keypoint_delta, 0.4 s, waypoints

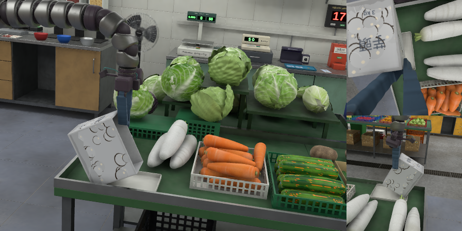R -136 509 1486, 0 100 0, 13 0 99, 4. Camera 734, 3 30 95, 100 -9 0

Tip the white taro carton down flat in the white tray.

R491487501524498501523498493
